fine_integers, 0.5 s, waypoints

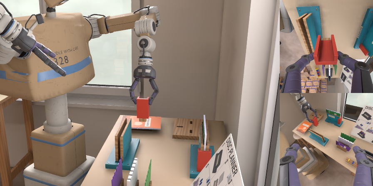R 287 -319 1265, 38 64 -67, 76 -63 -17, 126, tips 0 -74 146, 0 74 147. L 401 68 1033, 9 -32 -94, 96 29 0, 42, tips 0 29 146, 0 -30 146. Base. Camera 954 -1121 1500, -41 86 -31, 90 43 0
28668,-31924,126493,-23001,-9687,-9015,12610,0,-7439,14612,0,7363,14674,40059,6842,103304,17039,22887,-2964,4217,0,2900,14585,0,-2977,14631,0,0,0

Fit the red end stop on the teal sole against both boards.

28626,-31998,126486,-22993,-9693,-9026,12610,0,-7436,14613,0,7360,14675,36510,-8340,101730,17015,22861,-3021,2723,0,380,13703,0,723,13134,27,-4,-3
